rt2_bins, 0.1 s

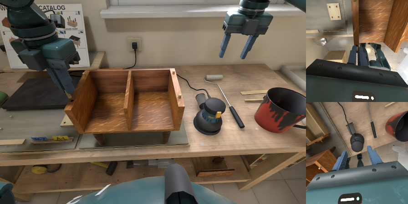R 599 -194 314, 0 0 -100, 1 -100 0, 60. L 364 273 306, -1 0 -100, -8 -100 0, 7. Base. Head 8 45. Camera 110 11 540, 70 10 -71, 14 -99 0

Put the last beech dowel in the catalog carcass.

0 128 128 128 128 128 128 116 128 128 128 128 128 128 255 128 128 128 128 128
